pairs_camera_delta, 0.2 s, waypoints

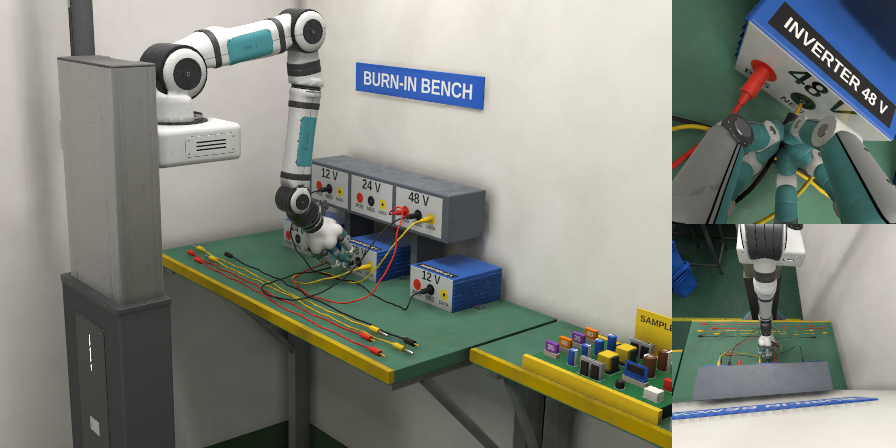R 20 94 2394, 50 62 61, 44 42 -79, 8, tips 0 -12 146, 9 -3 145, 6 8 145, -6 12 147, -11 -5 146. Base. Camera 752, 1 -97 -25

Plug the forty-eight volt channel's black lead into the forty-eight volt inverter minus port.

position x=+2 y=+0 z=+1 rotation rx=+0.1 ry=+0.0 rz=+0.0 grip=-8 thumb thumb_x=+0 thumb_y=+4 thumb_z=-2 index index_x=-5 index_y=+2 index_z=-3 middle middle_x=-3 middle_y=-4 middle_z=-3 ring ring_x=+3 ring_y=-8 ring_z=-5 little little_x=+7 little_y=+4 little_z=-4 | base forward=+0 left=+0 turn_left=+0.0
